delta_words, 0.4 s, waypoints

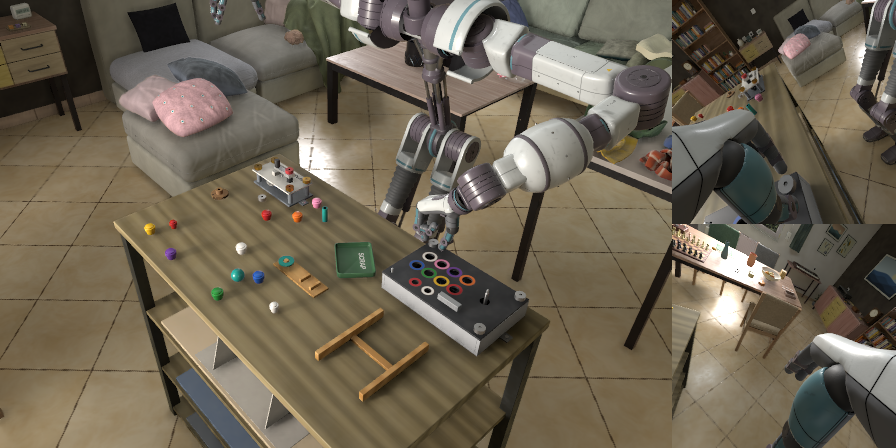R -310 550 1865, 1 100 0, -97 1 -25, 119, tips 21 -14 152, 30 130 154, 6 130 155. L 253 887 1130, 1 100 1, 72 0 -69, 18, tips 21 -31 153, 23 -85 155, 9 -54 92. Base. Camera 1862, 0 60 80, 100 0 0

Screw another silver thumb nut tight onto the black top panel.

R right 1 up 1 away 1i500500500 L right 1 up 2 away 1 ccw 34 close 1t500500500i500499500m500500500 B500500500
